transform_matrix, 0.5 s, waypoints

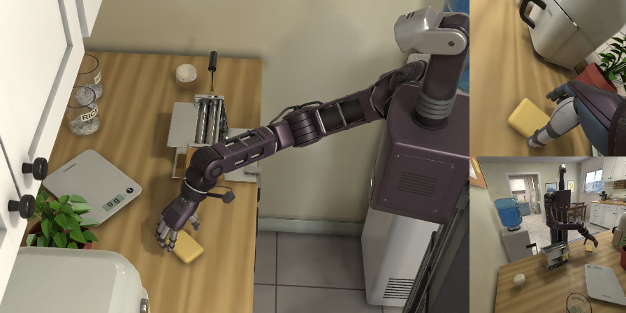R 522 87 53, 0 0 -100, 51 86 0, 75, tips 13 -5 105, 17 81 107, 3 84 105, -10 84 102, -23 83 88. Camera 172 954 1335, 17 -66 -73, -96 -27 2
matrix: -0.861 0.509 0.002 0.522 0.509 0.861 -0.002 0.087 -0.002 0.000 -1.000 0.053; gripper: 0.075; thumb: 0.013 -0.005 0.105; index: 0.017 0.081 0.107; middle: 0.003 0.084 0.105; ring: -0.010 0.084 0.102; little: -0.023 0.083 0.088

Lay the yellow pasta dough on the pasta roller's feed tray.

matrix: -0.861 0.509 0.001 0.522 0.509 0.861 -0.002 0.084 -0.002 -0.001 -1.000 0.014; gripper: 0.071; thumb: 0.013 -0.002 0.105; index: 0.017 0.085 0.105; middle: 0.003 0.082 0.105; ring: -0.010 0.083 0.102; little: -0.023 0.086 0.088
